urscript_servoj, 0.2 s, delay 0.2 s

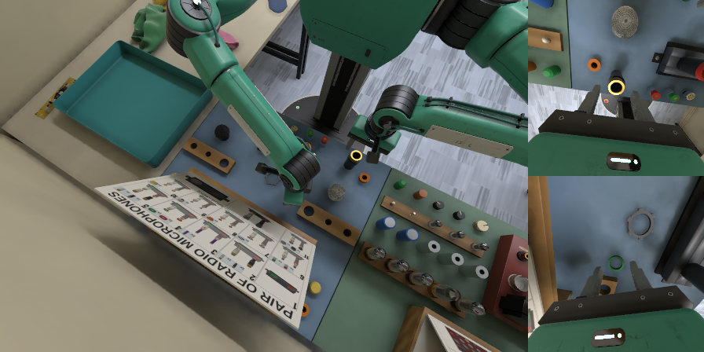R joints 99 1 -116 81 -77 67 -38, 578 86 45, 1 -1 -100, -91 -41 0, 52. L joints 99 53 -105 139 87 -81 86, 377 196 107, 0 0 -100, 1 -100 0, 58. Torso joints 582. Base. Camera 766 138 745, -26 -21 -94, -53 84 -4
servoj([1.7353, 0.0182, -2.0220, 1.4223, -1.3383, 1.1665, -0.6719]) # right
rq_move(135) # right
servoj([1.7274, 0.9228, -1.8328, 2.4280, 1.5217, -1.4082, 1.5086]) # left
rq_move(121) # left
set_torso([0.582])
set_base([0.000, 0.000, 0.0000])

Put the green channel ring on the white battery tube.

servoj([1.7242, 0.0078, -2.0259, 1.4099, -1.3455, 1.1534, -0.6437]) # right
set_base([0.000, 0.000, 0.0002])
